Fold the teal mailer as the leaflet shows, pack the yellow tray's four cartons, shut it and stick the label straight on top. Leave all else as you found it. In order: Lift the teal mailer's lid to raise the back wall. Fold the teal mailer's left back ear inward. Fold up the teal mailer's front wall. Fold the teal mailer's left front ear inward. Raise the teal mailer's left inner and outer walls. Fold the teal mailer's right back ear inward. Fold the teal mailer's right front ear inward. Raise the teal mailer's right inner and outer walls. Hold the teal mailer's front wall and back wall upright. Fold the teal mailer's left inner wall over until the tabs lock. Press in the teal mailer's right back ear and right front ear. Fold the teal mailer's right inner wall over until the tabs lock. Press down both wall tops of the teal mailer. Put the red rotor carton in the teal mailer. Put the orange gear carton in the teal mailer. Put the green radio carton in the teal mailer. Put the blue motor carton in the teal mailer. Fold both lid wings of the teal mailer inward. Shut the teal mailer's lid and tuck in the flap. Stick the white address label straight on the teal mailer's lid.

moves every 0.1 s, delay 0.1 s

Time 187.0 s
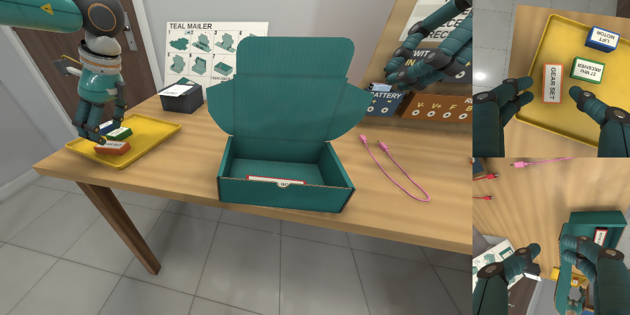C538 R564514325469588535476528407028t500477646i512522646m488522646e618475241 L422550342461592506514500599048t500533646i512468647m488468647e393482286 E512538

L500519500
L500514500
L500507500
hold
L500500500
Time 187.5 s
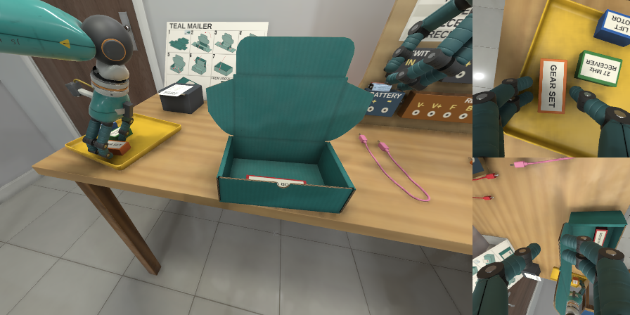C538 R564514325469588535476528407028t500477646i512522646m488522646e618475241 L421558342461592506514500599049t500533646i512468646m488468647e394485286 E512538

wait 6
Lt500492500i500508500m500509500
Lt500488500i500512500m500512500
Lt500488500i500512500m500512500
Lt500497499i500502500m500502499
Lt500496498i500502499m500503498
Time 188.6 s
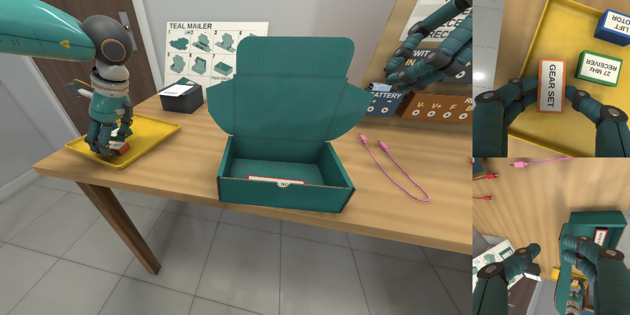C538 R564514325469588535476528407028t500477646i512522646m488522646e618475241 L421558342461592506514500599033t500525646i512476647m488476647e394485286 E512538

Lt500495498m500504498
Lt500493498i500505499m500506499
hold
hold
L500484500
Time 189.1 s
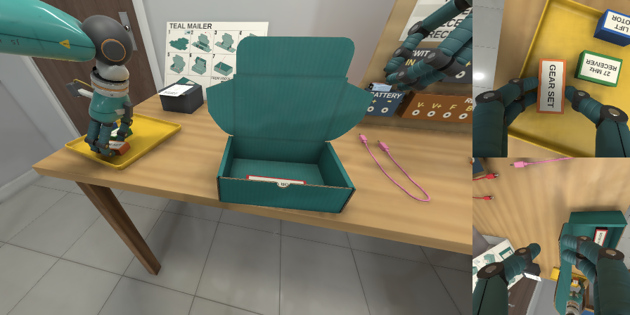C538 R564514325469588535476528407028t500477646i512522646m488522646e618475241 L421558342461592506514500599032t500525645i512476647m488476647e394485286 E512538

L502467500500501500500
L513458498500504500500
L527461493499508500500
L540470489500516500500
L550481485500523500500
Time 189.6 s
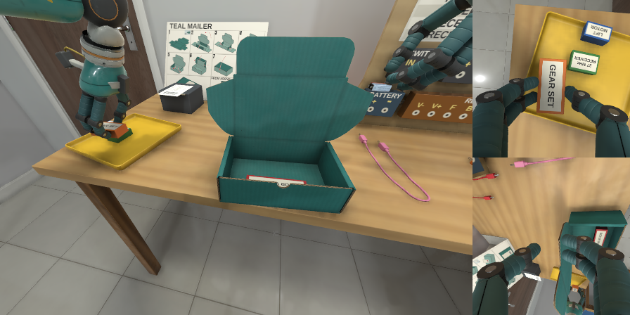C538 R564514325469588535476528407028t500477646i512522646m488522646e618475241 L430540340462592509524500597032t500525645i512476647m488476647e395477288 E512538

L552491478499526500500
L552496473499526500500
L551498470500526500500
L551498470500526500500
L551498471500527500500
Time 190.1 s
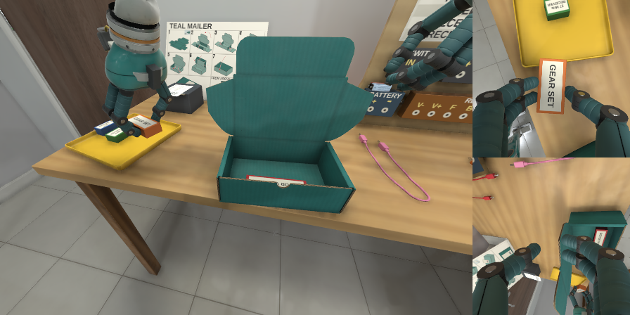C538 R564514325469588535476528407028t500477646i512522646m488522646e618475241 L455536329469592525563500578032t500525645i512476647m488476647e402478292 E512538

L551499473499527499500
L553501481499527499500
L556502488500528500500
L558502492500528500500
L558501494499528499500
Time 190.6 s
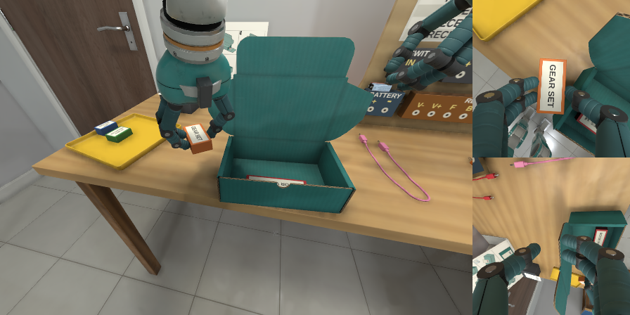C538 R564514325469588535476528407028t500477646i512522646m488522646e618475241 L488536316487592537595500531032t500525645i512476647m488476647e423480298 E512538

L557502496500526499500
L556504499500524499500
L554509508500517499500
L550514516500510499500
L538526511500505500500
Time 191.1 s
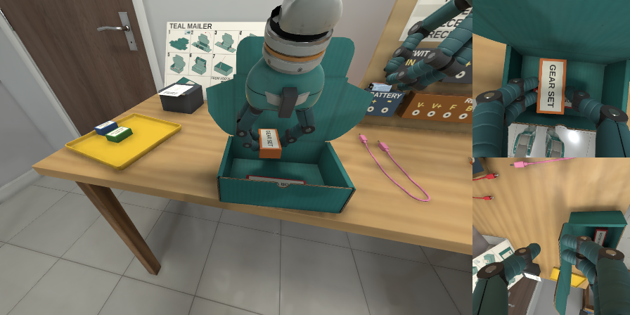C538 R564514325469588535476528407028t500477646i512522646m488522646e618475241 L519540317504592539600500491032t500525645i512476647m488476647e445481299 E512538

L524536502
R500500500 L511536498
L503529499
L499521500
L499514500
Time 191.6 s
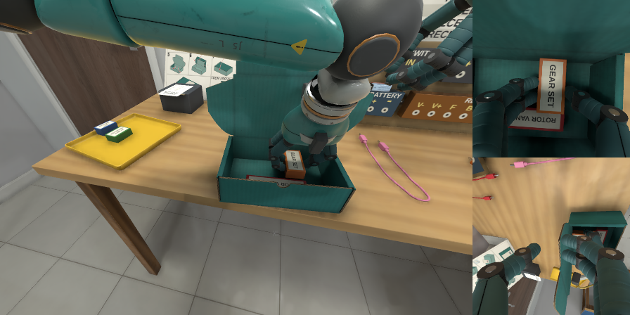C538 R564514325469588535476528407028t500477646i512522646m488522646e618475241 L528556319504592539599501488032t500525645i512476646m488476647e452489295 E512538

L499510499
hold
hold
Lt500497499i500502499m500503499
L500500500t500499500i500501500m500500501
Lt500502500i500498500m500498500
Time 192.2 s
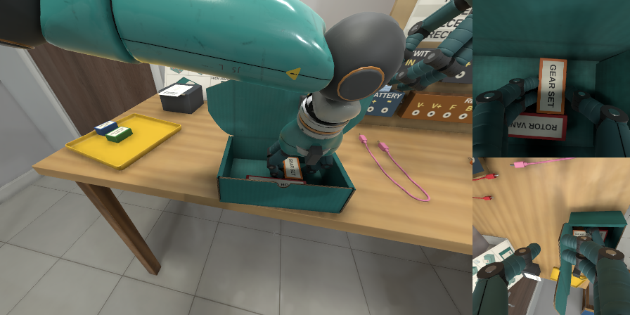C538 R564514325469588535476528407028t500477646i512522646m488522646e618475241 L528558319504592539599500488033t500526645i512476646m488476647e452490295 E512538

L500499500t500503500i500497500m500497500
L499497500t500504500i500496500m500496500
L499493501t500505500i500495500m500493500
L500487501m500495500
L499481499i500497500
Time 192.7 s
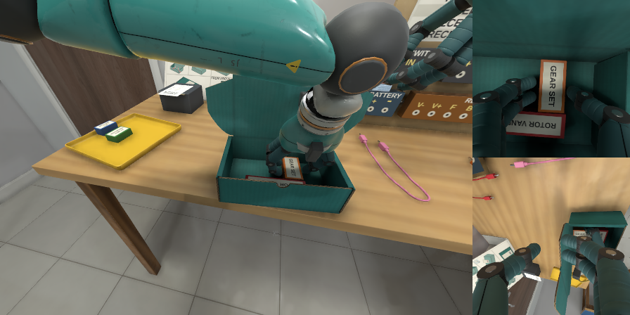C538 R564514325469588535476528407028t500477646i512522646m488522646e618475241 L528555319505592539599500488044t500531645i512471646m488470647e452488295 E512538

L494471497t500501500
L490464495
L493475496
hold
L500500500
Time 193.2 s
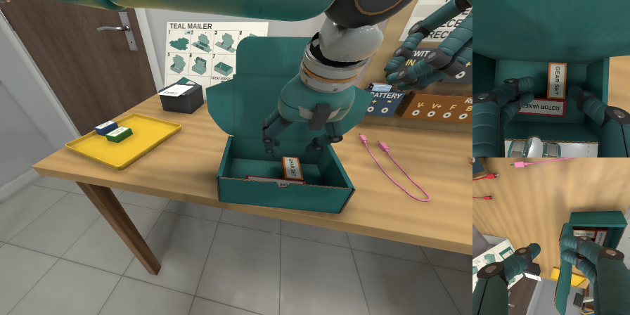C538 R564514325469588535476528407028t500477646i512522646m488522646e618475241 L525543317505592539599500488046t500532645i512469646m488469647e448482298 E512538

hold
L497499500t500504500i500495500m500496499
L480492502500499500500t500511500i500489500m500490499
L462486505500497500500m500490500
L449488504500492500500
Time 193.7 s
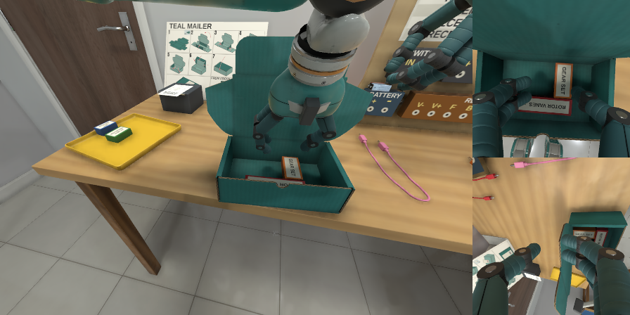C538 R564514325469588535476528407028t500477646i512522646m488522646e618475241 L517539318504592539600500490061t500540645i512462646m488462646e440480299 E512538

L444495502500488500500
L443498504500483500500
L443500506499479500500
L443500507499477501500
L444500508500477501500
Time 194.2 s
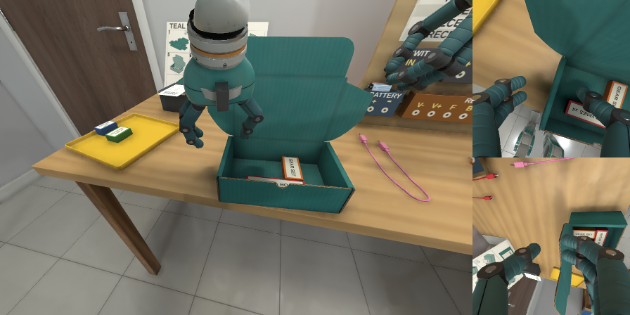C538 R564514325469588535476528407028t500477646i512522646m488522646e618475241 L489538320493592538598499519067t500543645i512459646m488458647e420479298 E512538

L445500511500477501500
L447500516500478500500
L451500525500479500500
L454500533500480501500
L455500536500480501500
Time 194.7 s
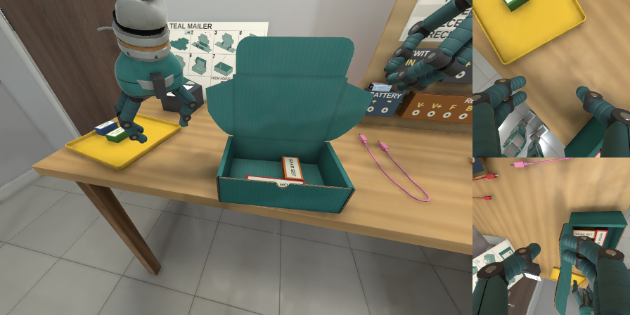C538 R564514325469588535476528407028t500477646i512522646m488522646e618475241 L460538330478592532582499557067t500543645i512459646m488458647e401477292 E512538

L455501537500480500500
L456501537500481500500
L455500536501481501500
L452501533501480501500
L451504527500480500500
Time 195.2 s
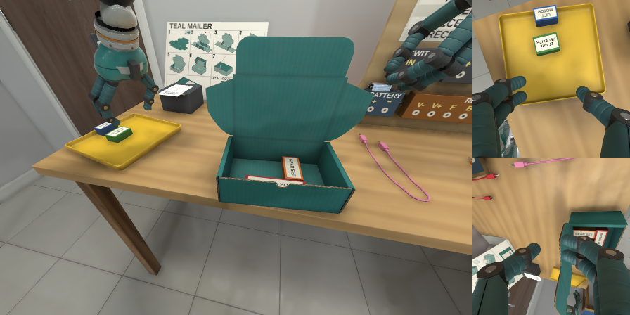C538 R564514325469588535476528407028t500477646i512522646m488522646e618475241 L434538349467592522556500583067t500543645i512459646m488458647e396475290 E512538

L454513521500483500500
L460519516501488500500
L477515508501494500500
L492505503
hold
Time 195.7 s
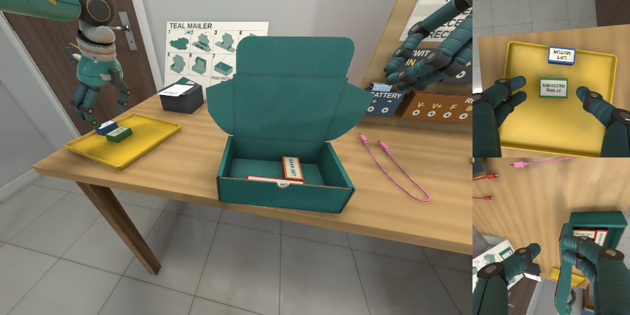C538 R564514325469588535476528407028t500477646i512522646m488522646e618475241 L415544358464592513535500594067t500543645i512459646m488458647e395477289 E512538

hold
hold
hold
L500511501500499501500
L499522503
L500526503
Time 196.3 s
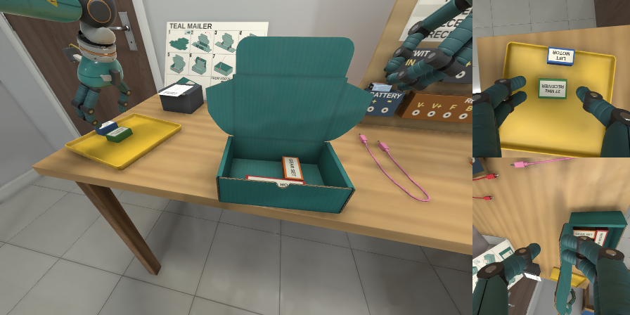C538 R564514325469588535476529407028t500477646i512522646m488522646e618475241 L415546358463592514534500594067t500543645i512459646m488458647e396477289 E512538

L500523501
L500519500
L500514500
L500508500
hold
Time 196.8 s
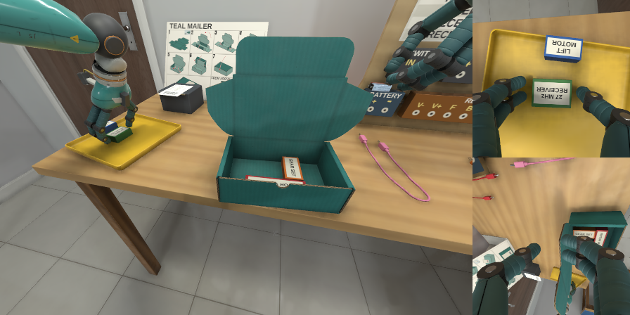C538 R564514325469588535476528407028t500477646i512522646m488522646e618475241 L415558359463592513534500594067t500543645i512459646m488458647e399484289 E512538

hold
Lt500491500i500508500m500508500
Lt500488500i500512500m500512500
L500500500m500512500
Lt500497500i500503500m500503500
Lt500495499i500504499m500503499
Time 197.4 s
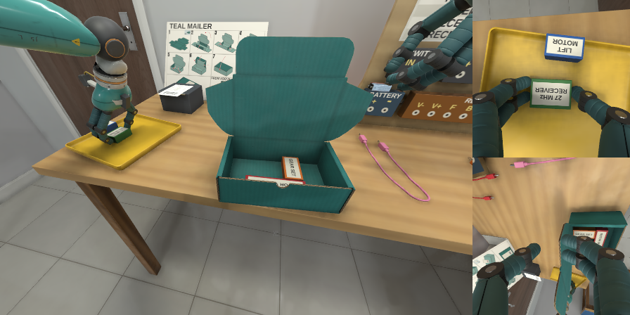C538 R564514325469588535476528407028t500477646i512522646m488522646e618475241 L414558359463592513534500594051t500535646i512467647m488466647e399483289 E512538

Lm500502499
Lt500493498i500506499m500505499
Lt500493499
Lt500494499
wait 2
L500483500
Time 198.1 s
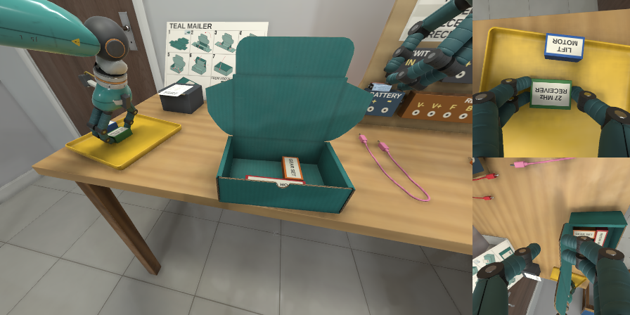C538 R564514325469588535476528407028t500477646i512522646m488522646e618475241 L415558359463592513534500594050t500534645i512467646m488466646e399483289 E512538

L502466499
L515458495500504500500
L529461488500509500500
L541471480500516500500
L548482474499522500500
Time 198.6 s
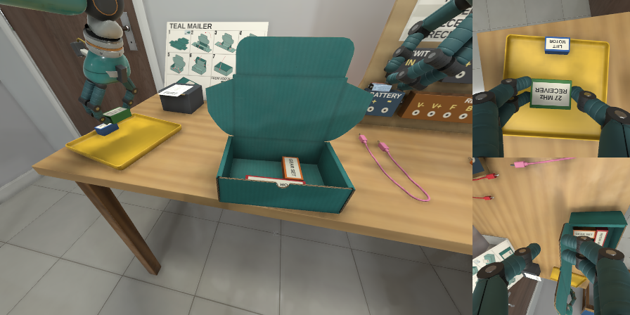C538 R564514325469588535476528407028t500477646i512522646m488522646e618475241 L426539354465592519547499588050t500534645i512467646m488466646e395475289 E512538

L549492467499524500500
L548496463499524500500
L548499460499524500500
L548499461500524499500
L549499466500524499500
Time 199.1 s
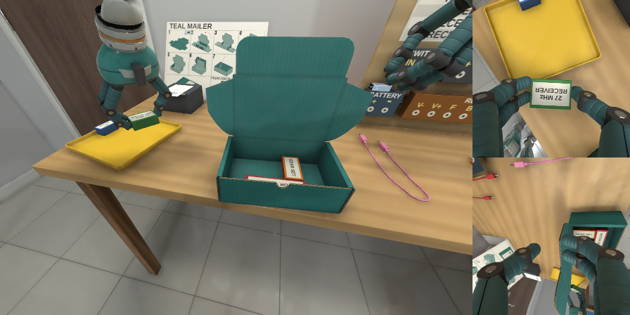C538 R564514325469588535476528407028t500477646i512522646m488522646e618475241 L453537334477592532581500559050t500534645i512467646m488466646e396475290 E512538

L551500472499525500500
L555501480499526500500
L558502489499527500500
L560502492499528500500
L560503493500527499500
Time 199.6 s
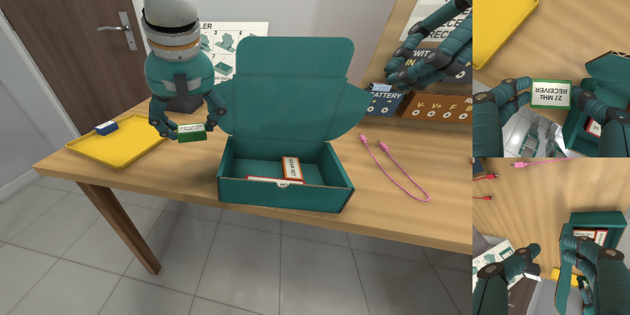C538 R564514325469588535476528407028t500477646i512522646m488522646e618475241 L484537324494592539599501512050t500534645i512467646m488466646e413478296 E512538

L559508493500521499500
L557514493500515499500
L544526493500508500500
L529535494
L513536495
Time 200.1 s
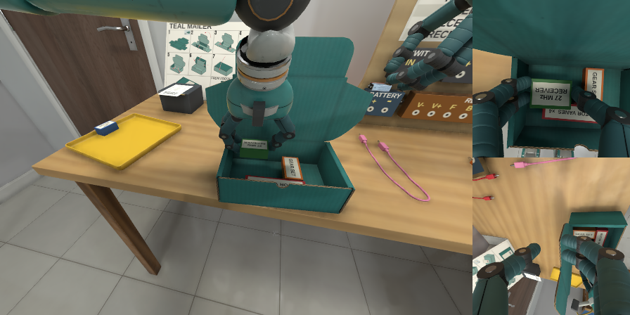C538 R564514325469588535476528407028t500477646i512522646m488522646e618475241 L510548321504592539599501488050t500534645i512467646m488466646e434485298 E512538

L503530498500500499500
L499523500
L499515500
L500508500
hold
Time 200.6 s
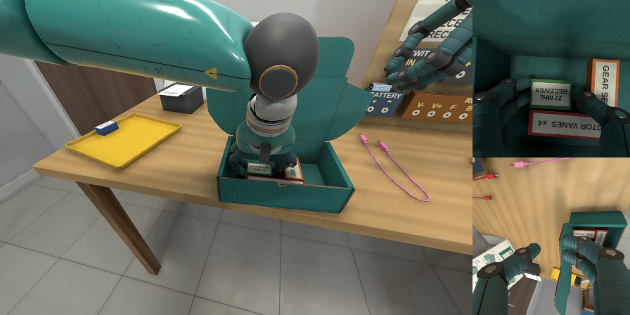C538 R564513325469588535476529407028t500477646i512522646m488522646e618475241 L511558320504592539599501488050t500534645i512467646m488466646e435491296 E512538

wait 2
L500502500t500495499i500504499m500503500
L500501500t500498500i500501500m500501500
Lt500501500i500499500m500499500
L500500500t500503500i500498500m500498500
L499498500t500504500i500497500m500496500
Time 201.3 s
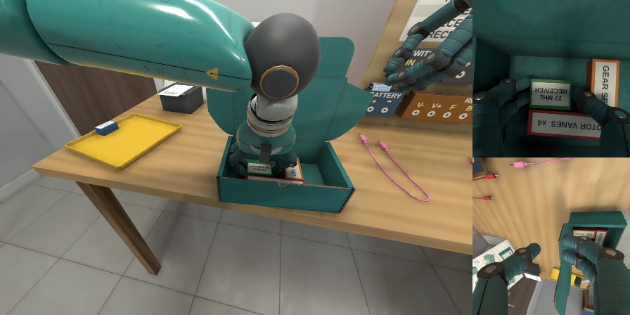C538 R564514325469588535476528407028t500477646i512522646m488522646e618475241 L511558320504592539599501488052t500534645i512466646m488466646e435491296 E512538

L499494501t500504500i500496500m500495500
L500487501t500505500i500495500m500495500
L501481499t500504500
L504471496
L507464494
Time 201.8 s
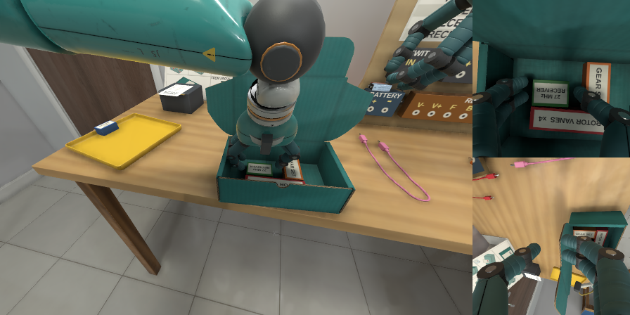C538 R564513325469588535476529407028t500477646i512522646m488522646e618475241 L511552320504592539599500488063t500540645i512460646m488460646e435486298 E512538

L506475495
L502492498
hold
L500500500
L497498500t500502500i500498500m500498500
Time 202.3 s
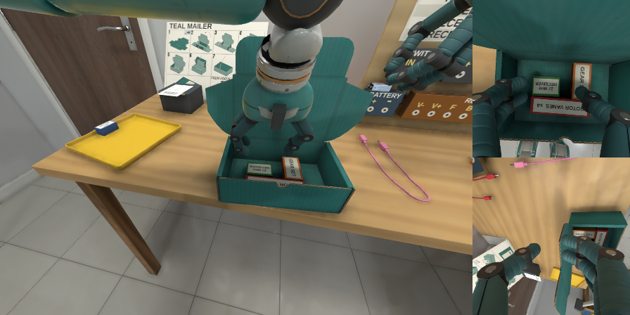C538 R564514325469588535476528407028t500477646i512522646m488522646e618475241 L513543318504592539599500488064t500541645i512460646m488460646e436483298 E512538

L481491503500499500500
L462485506500497500500
L447488505500493500500
L441494503500488500500
L441498504500483500500
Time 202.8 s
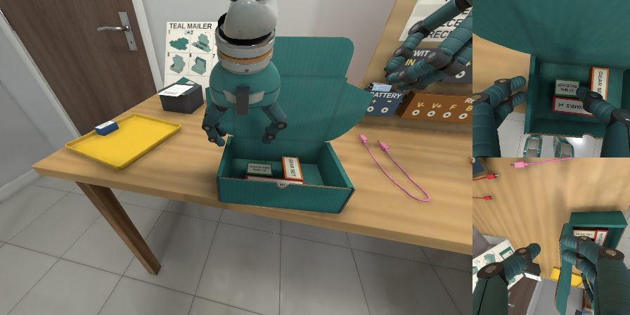C538 R564514325469588535476529407028t500477646i512522646m488522646e618475241 L499538320503592539600500493067t500543645i512458646m488458646e423480298 E512538

L442500506500479500500
L441500507500478501500
L441500509499478501500
L444499514500478500500e467489485
L447500520500479500500e472488486
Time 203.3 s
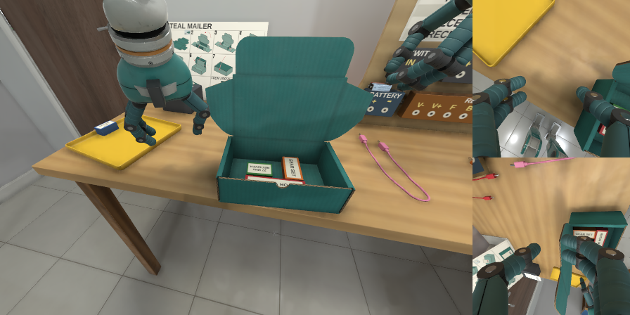C538 R564514325469588535476528407028t500477646i512522646m488522646e618475241 L463538324487592537594500534067t500543645i512458646m488458646e395476289 E512538

L451501530500480501500
L456500538500481501500
L458500542500482500500
L457500543500483500500
L457500542500483500500
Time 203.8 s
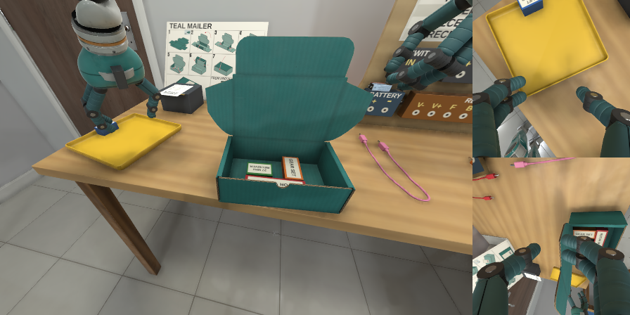C538 R564514325469588535476528407028t500477646i512522646m488522646e618475241 L437538342474592529575500566067t500543645i512458646m488458646e389473286 E512538

L456500542501482500500
L454502537501481500500
L452505532501481501500
L453513525501484501500
L460519519501488500500
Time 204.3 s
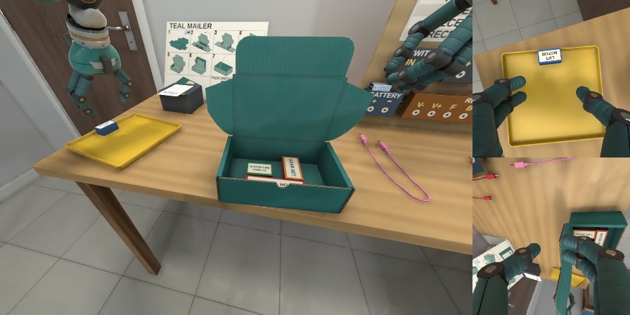C538 R564514325469588535476528407028t500477646i512522646m488522646e618475241 L411539362466592519548500587067t500543645i512458646m488458646e393474288 E512538

L475514510
L492505504
hold
L501500500500500501500
hold
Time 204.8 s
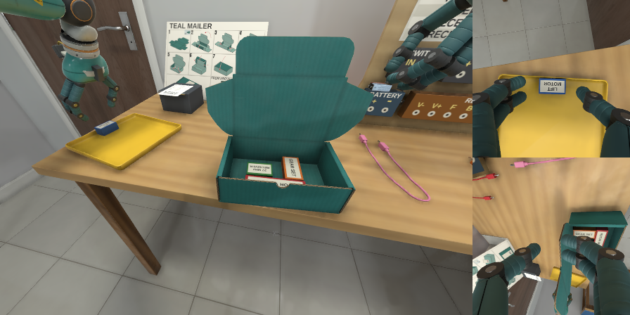C538 R564513325469588535476529407028t500477646i512522646m488522646e618475241 L402544366465592517542500591067t500543645i512458646m488458646e395476289 E512538

hold
L499511502500499500500t500499500i500501500m500501500
L498522503500498500500t500495500i500503500m500504500
L499527502500498500500t500499500i500501500m500501500
L500524501
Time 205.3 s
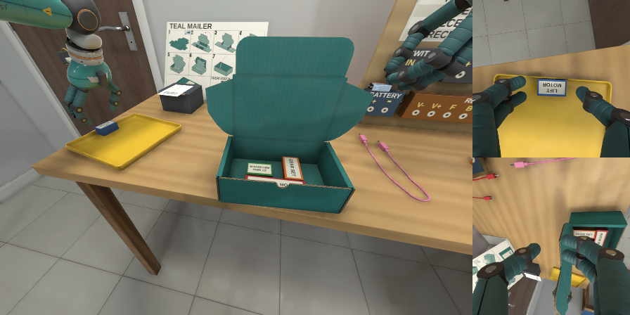C538 R564514325469588535476528407028t500477646i512522646m488522646e618475241 L402550367464592515540500592064t500541645i512460646m488460646e398480290 E512538

L500519500t500501500
L500514500
hold
L500503500
hold
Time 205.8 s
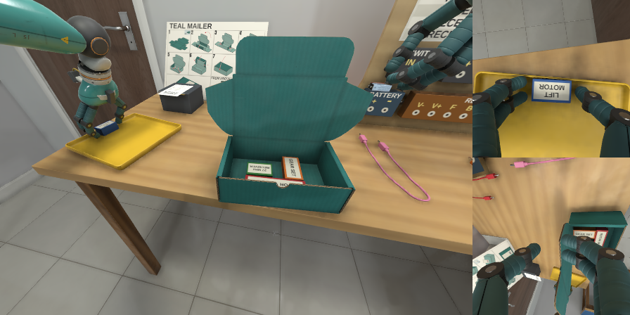C538 R564514325469588535476528407028t500477646i512522646m488522646e618475241 L402558367464592515539500592064t500541645i512460646m488460646e400483290 E512538

hold
Lt500496500i500504500m500504500
Lt500488500i500512500m500512500
L500500500t500488500
Lt500499500i500501500m500501500
Lt500497499i500502500m500503500
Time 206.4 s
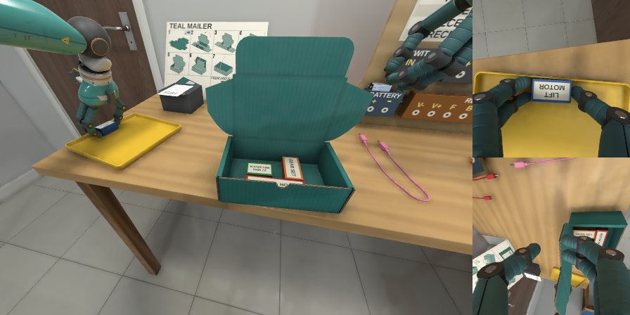C538 R564514325469588535476528407028t500477646i512522646m488522646e618475241 L402558367464592515539500592048t500533645i512467646m488467646e400483290 E512538

Lt500494499i500503500m500503500
Li500505500m500505500
hold
Lt500494499i500506499m500506499
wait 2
L500484500
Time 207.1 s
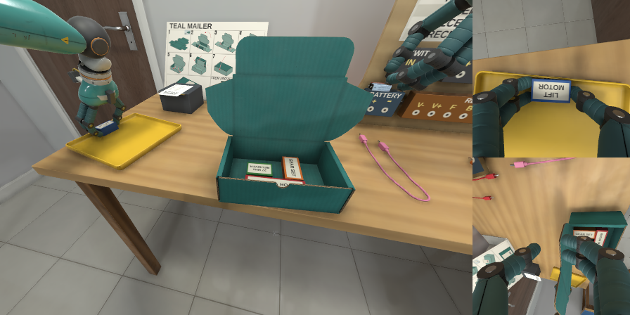C538 R564514325469588535476528407028t500477646i512522646m488522646e618475241 L402558367464592515539500592046t500532645i512468646m488468646e400483290 E512538

L502467499
L514458495500503500500
L528462488500506500500
L541471482500512500500
L549480477499517500500
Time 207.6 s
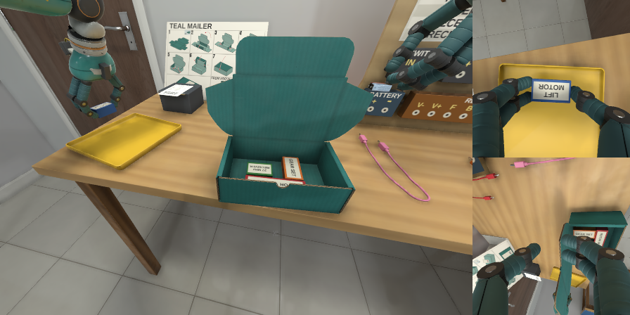C538 R564514325469588535476528407028t500477646i512522646m488522646e618475241 L413539362466592520548499587046t500532645i512468646m488468646e394474288 E512538

L548491469499518500500
L545496463500517500500
L543500459499517500500
L543500459499517500500
L544500459499517499500
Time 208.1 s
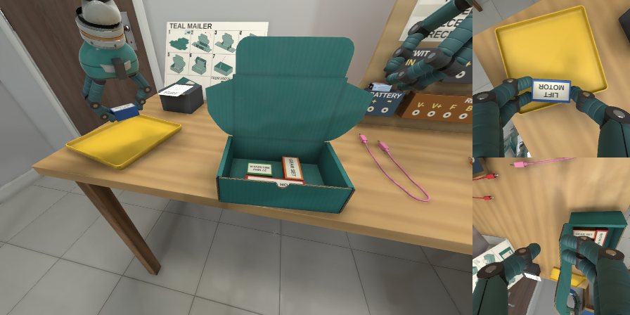C538 R564514325469588535476528407028t500477646i512522646m488522646e618475241 L438537343473592530574500567046t500532645i512468646m488468646e391473287 E512538

L543500459499517499500
L543499460499517500500
L545499463500517500500
L550500474500519500500
L555501486499520500500
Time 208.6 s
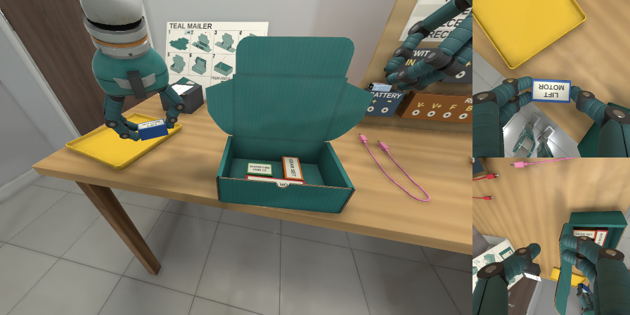C538 R564514325469588535476528407028t500477646i512522646m488522646e618475241 L464536323485592537592500539046t500532645i512468646m488468646e399476291 E512538

L559501492499521500500e540504517
L558502494499521500500e541502515
L558501493500521499500
L558501493500520499500
L558503498500516499500
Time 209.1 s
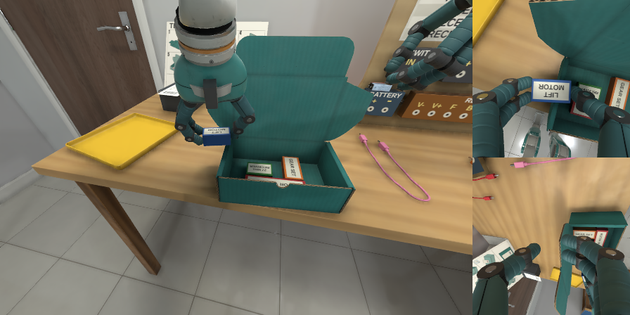C538 R564513325469588535476528407028t500477646i512522646m488522646e618475241 L496537319500592539600500500046t500532645i512468646m488468646e422479298 E512538

L558508501500511499500
L552517499500507500500
L543524495500504500500
L524527496
L507525498
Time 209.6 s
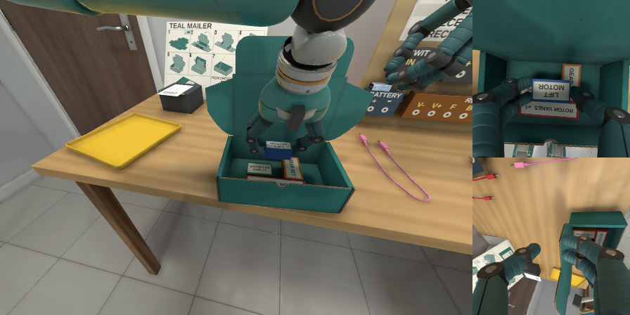C538 R564514325469588535476528407028t500477646i512522646m488522646e618475241 L521547318504592538599501488046t500532645i512468646m488468646e444484298 E512538

L500520500
L500515500
L499508500
hold
hold
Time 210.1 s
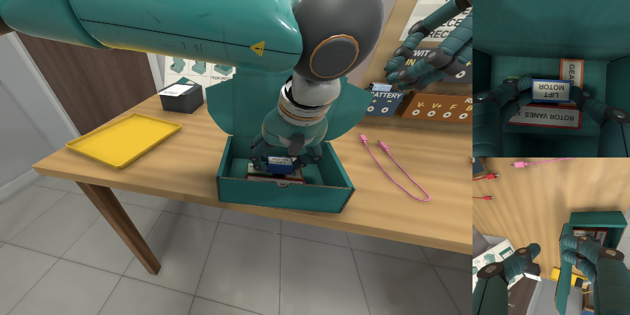C538 R564514325469588535476528407028t500477646i512522646m488522646e618475241 L521553318505592539599500488046t500532645i512468646m488469646e444488297 E512538

L500501500
hold
Lt500495499i500503500m500503500
L500500500t500498500i500501500m500501500
Lt500501500i500499500m500499500
L500499500t500502500i500498500m500498500
L500498501t500503500i500497500m500496500
L500496501t500504500i500495500m500495500
L500494500t500506500i500495500m500495500
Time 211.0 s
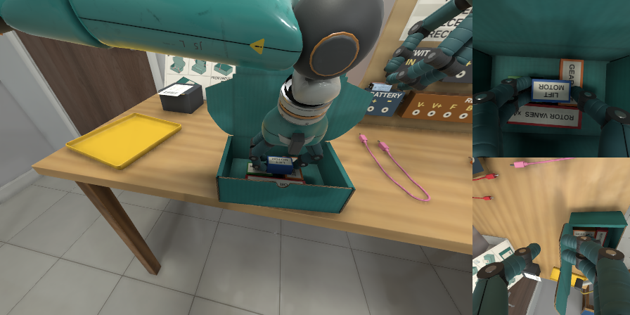C538 R564513325469588535476528407028t500477646i512522646m488522646e618475241 L521552318505592539599500488053t500535646i512465647m488465646e444487297 E512538

L500491500
L500488500
L499482499
L498477498
L499484498
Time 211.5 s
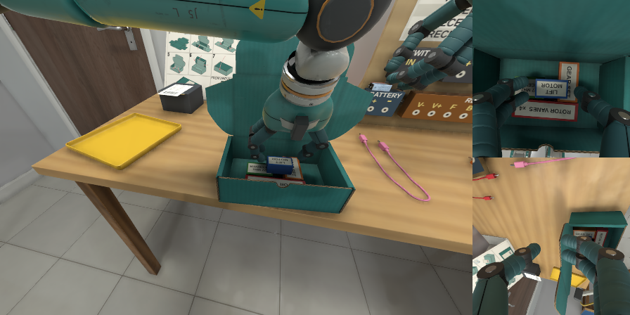C538 R564513325469588535476528407028t500477646i512522646m488522646e618475241 L520544318505592539599500488061t500540646i512462646m488462646e443483298 E512538

L499495499
L500500500500500500500
hold
L498498500501502500500t500496500i500504500m500504500
R498500500 L485490500502513502500t500488500i500512500m500512500
R496500500 L472481500504525504500t500488500
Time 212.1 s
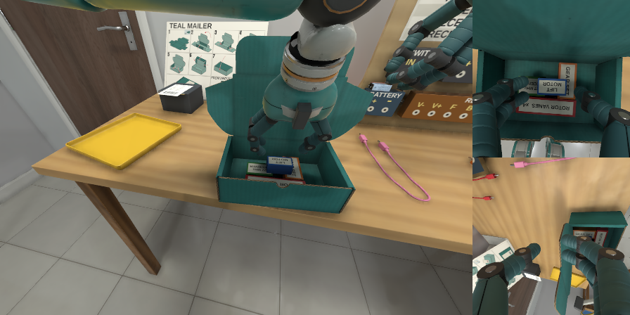C538 R564514325469588535476528407028t500477646i512522646m488522646e618475241 L519542317506592539599500484058t500538646i512463647m488463646e439481299 E512538

R494500500 L466477500505530505500t500488500i500512500m500512500
R494500500 L465477499505531505500t500496499i500503500m500503500
R495500500501499500500 L466477500505531505500t500485495i500511497m500511497
R496500500 L467477501504531505500t500498500i500501500m500501500
R496500500 L469477506504531505500t500488497i500510498m500509498
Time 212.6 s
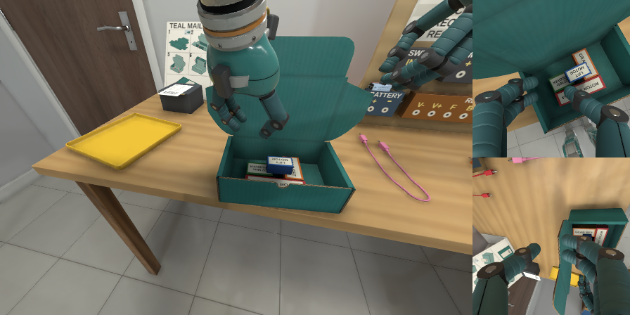C538 R561514325468588536477529407028t500477646i512522646m488522646e618475242 L501529317521589541575513435026t500521643i512478646m488478645e413467298 E512538

R495500500 L471477513505531504500t500504502i500499501m500499501
R495500500 L475478522505531504500t500494499i500505499m500505500
R495500500 L479479530505531505500t500506502i500497501m500497501
R495499500501499500500 L480479535505531505500m500498501
R496500500 L482481533505529504500
